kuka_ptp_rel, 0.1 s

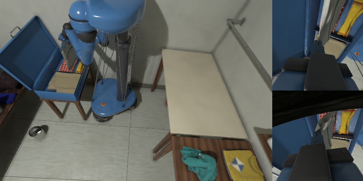R joints 17 -6 134 7 -101 78, 445 -297 351, 47 -1 -88, -88 2 -47, 2. L joints -52 17 105 -22 -103 -48, 450 -129 351, 47 -1 -88, -88 2 -47, 2. Torso joints 581. Base. Camera -172 941 1215, -7 -58 -81, -99 -2 10

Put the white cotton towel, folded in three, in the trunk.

R: PTP_REL {A1 -0.02, A2 -0.30, A3 -0.16, A4 -0.02, A5 0.47, A6 -0.05}
R: GRIP(0.0)
L: PTP_REL {A1 -0.02, A2 -0.18, A3 -0.20, A4 0.02, A5 0.36, A6 0.17}
L: GRIP(0.0)
SET_torso({t1 1.0})
